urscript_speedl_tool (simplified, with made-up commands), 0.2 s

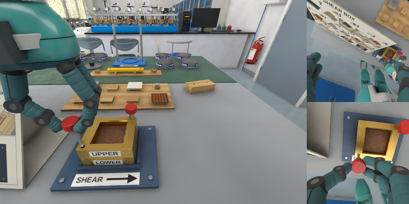R -130 134 153, 0 100 1, 98 -1 19, 18, tips 0 -18 145, 12 18 146, -12 16 145. L -353 -167 183, 0 100 0, 91 0 42, 126, tips 0 75 145, 12 -74 147, -12 -74 147. Base. Head -25 33. Camera 258, 0 54 84, 100 0 0

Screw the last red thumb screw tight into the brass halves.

right: speedl(in_tool([-0.001, -0.001, 0.020, 0.00, 0.00, 0.00]), a=5)
right: rq_move(250)
right: set_thumb([0.000, 0.000, 0.000])
right: set_index([0.000, 0.000, 0.000])
right: set_middle([0.000, 0.000, 0.000])
left: speedl(in_tool([0.000, 0.000, 0.000, 0.00, 0.00, 0.00]), a=5)
left: rq_move(0)
left: set_thumb([0.000, 0.000, 0.000])
left: set_index([0.000, 0.000, 0.000])
left: set_middle([0.000, 0.000, 0.000])
set_base([0.000, 0.000, 0.00])
set_head([0.00, 0.00])
